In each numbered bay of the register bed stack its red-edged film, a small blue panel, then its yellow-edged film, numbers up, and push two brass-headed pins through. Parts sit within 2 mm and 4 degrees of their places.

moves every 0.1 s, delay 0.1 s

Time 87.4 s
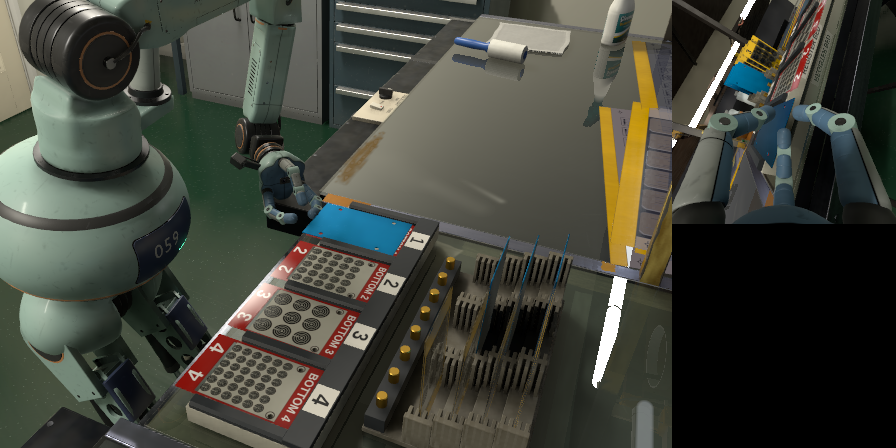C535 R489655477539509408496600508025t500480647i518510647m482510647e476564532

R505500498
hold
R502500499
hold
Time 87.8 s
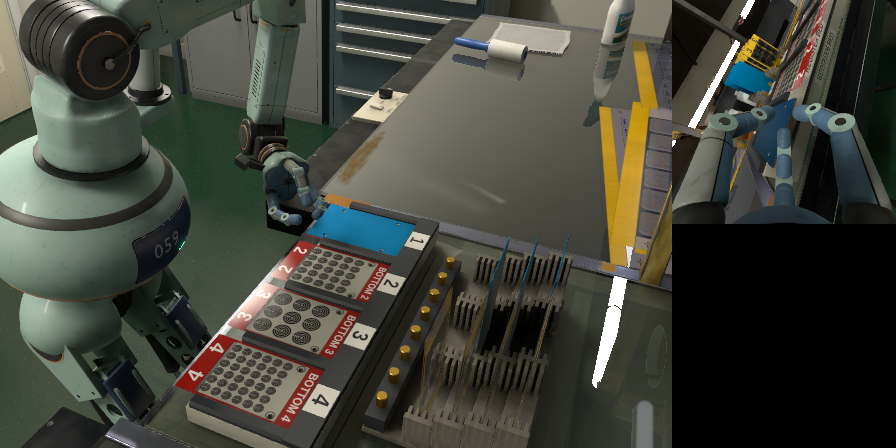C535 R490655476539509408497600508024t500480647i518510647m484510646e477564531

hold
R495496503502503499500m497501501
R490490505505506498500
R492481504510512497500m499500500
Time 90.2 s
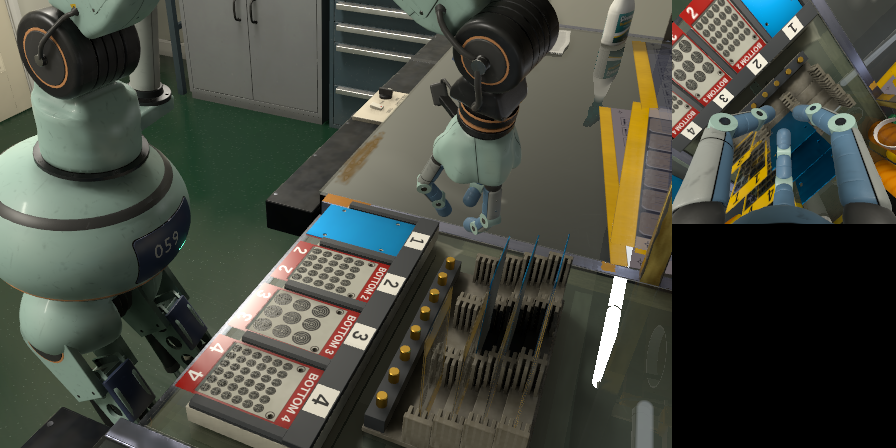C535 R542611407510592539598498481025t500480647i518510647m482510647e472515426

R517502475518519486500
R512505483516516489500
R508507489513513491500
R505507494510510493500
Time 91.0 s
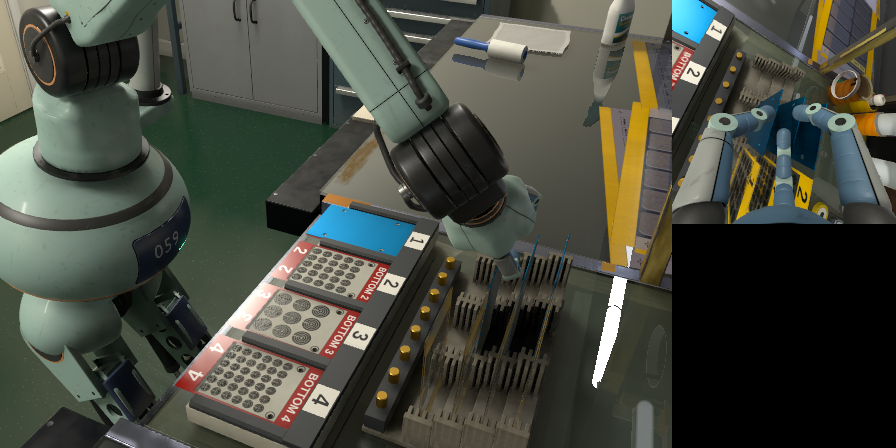C535 R550613398543571556585489449025t500480647i518510647m482510647e471523414

hold
R500512501t500505500i495498500m504498500
R500523501499499500500
R500524501t500505500i495498500m504498500
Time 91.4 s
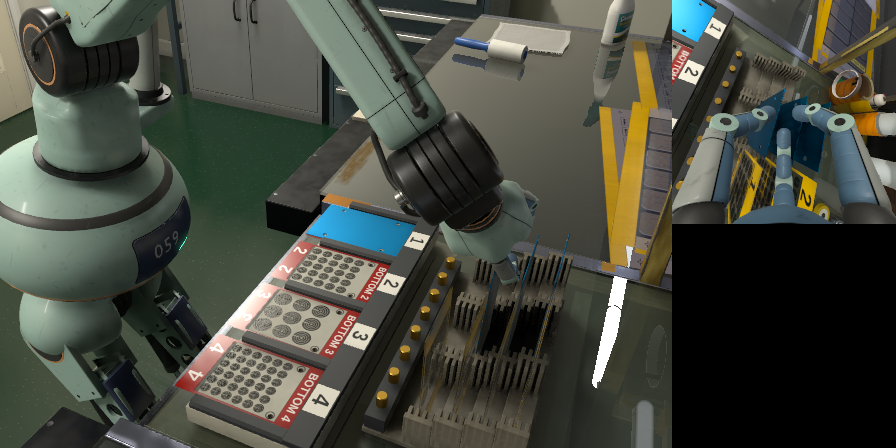C535 R550619398543571556586488450018t500484647i514508647m485509647e472525413

R500517500t500505500i495497500m505497500
R499512500t500505500i495497500
R500506500t500505500i495497500m505497500
Rt500505500i495497500m505497500
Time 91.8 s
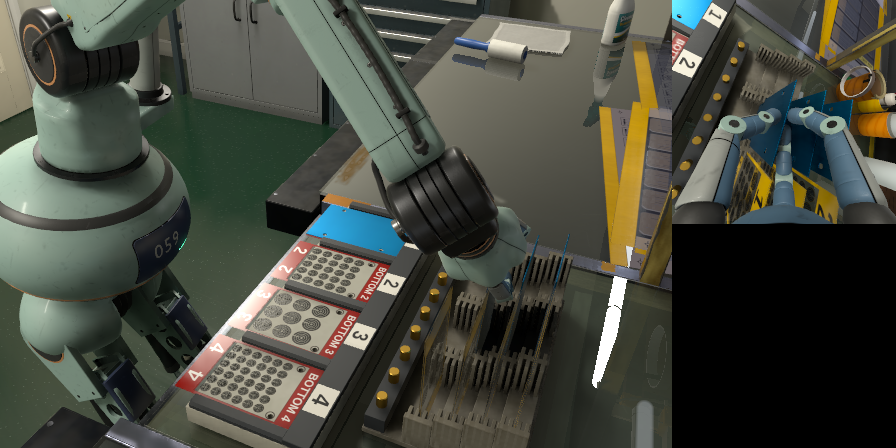C535 R550623398543571556586488450008t500489647i510506647m489506647e474527412

R500501500t500505500i495497500m505497500
Rt500499500i494496500m505497500
Rt500510494i486491490m513492491
Rt500521486i475484478m524485479
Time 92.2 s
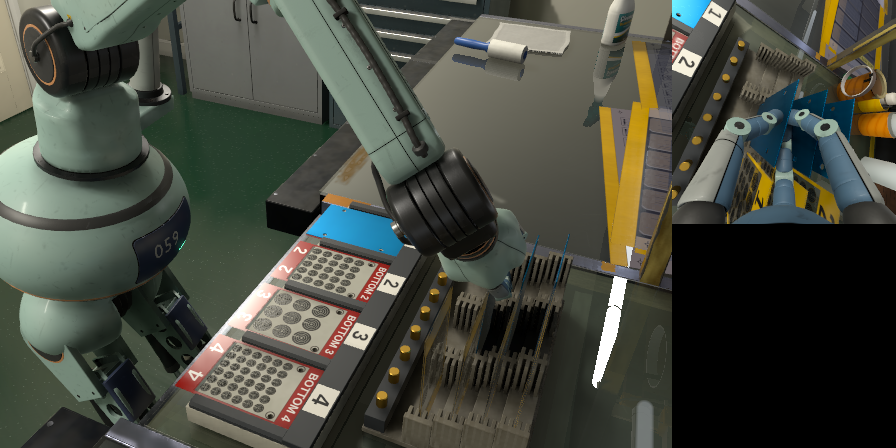C535 R550623398543571556586488450001t500490647i506504648m493504647e474527412

R500498500t500530479i468481467m532481468
R500489500501499501500t500528481m531482470
R500480500501497503500
R500471500502496504500
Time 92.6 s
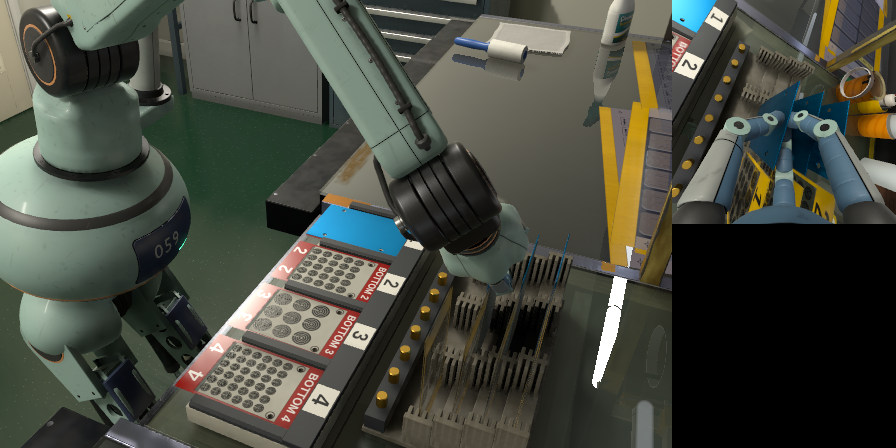C535 R550619398540572557587490452000t500493645i504504646m494504645e473526412

R500466503502494505500
R496473514499488507500
R491484528495482509500
R483494539490477512500
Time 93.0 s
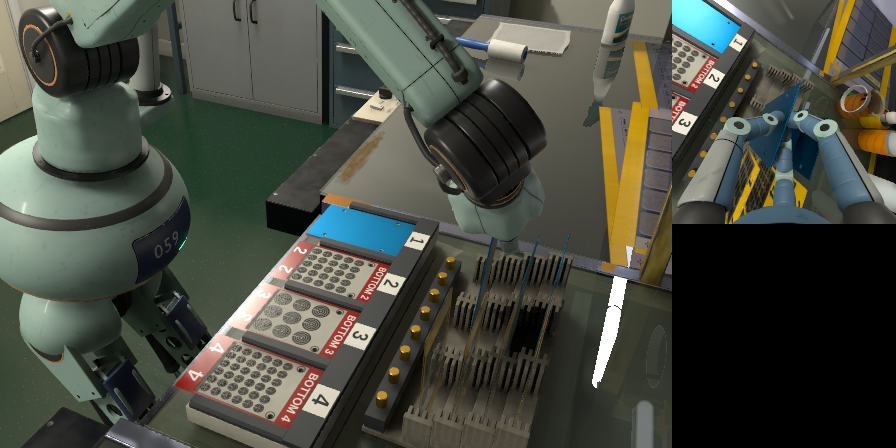C535 R547608404522576561595499467000t500493645i504504646m494504645e474523417

R476500544486475515500
R471505542482474517500
R468509539480474518500
R467513534479474518500
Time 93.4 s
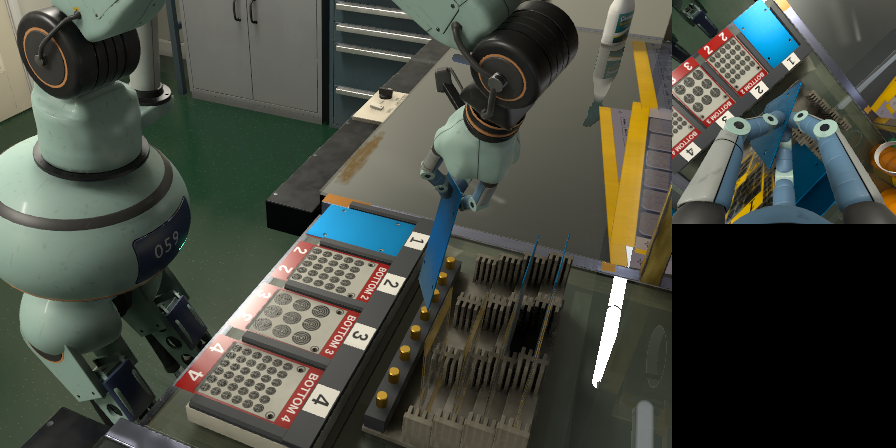C535 R534610422482590541598518502000t500493645i504504646m494504645e477516432

R465515532477473518500
R465517529477473516500
R464519527477473516500
R463521526477472516500
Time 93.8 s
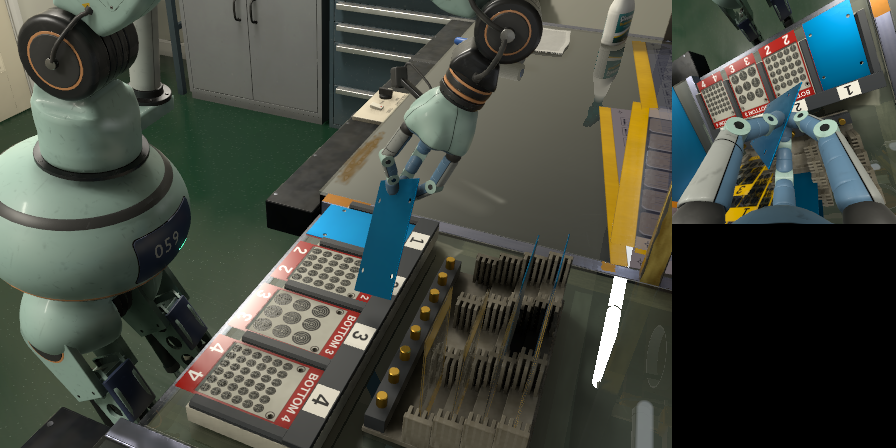C535 R516619434450586490581551530000t500493645i504504646m494504645e479513448

R463522525477471515500
R463523524478471514500
R462523523479470514500
R462523521479470513500
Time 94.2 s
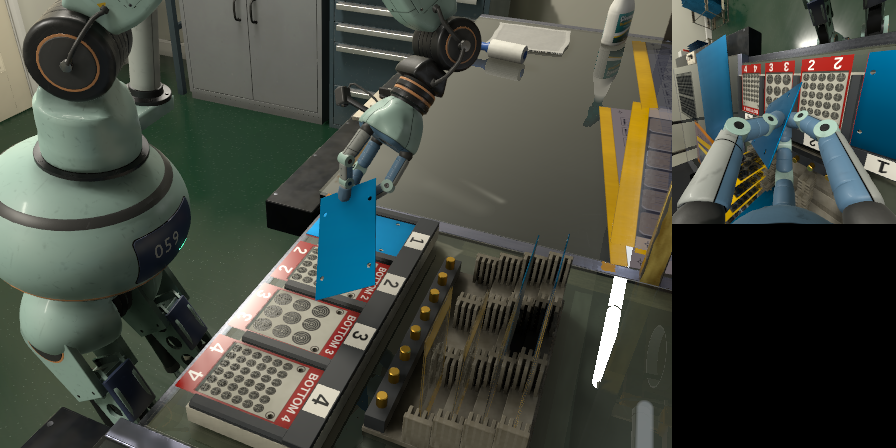C535 R502627441448566446555574539000t500493646i504504646m494504645e483516466

R462523519480469512500
R463524517481468512500
R464524515482468511500
R467524513482467511500
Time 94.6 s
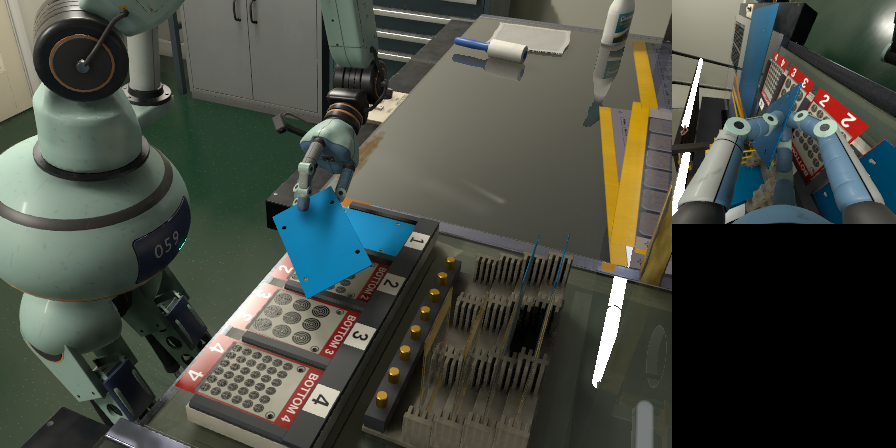C535 R487636448475537411522592532000t500493646i504504646m494504645e488529490

R472522510484468510500
R477521507486470509500
R483519503489475507500
R488517501491478506500
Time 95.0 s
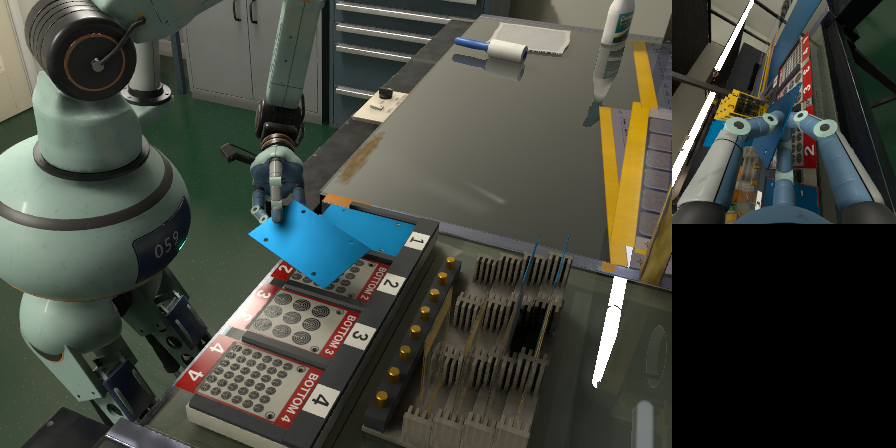C535 R478645451515516402498599516000t500493646i504504646m494504645e487550515

R493513500492482506500
R497510500494487504500
R498508499497492502500
R499504499499496501500
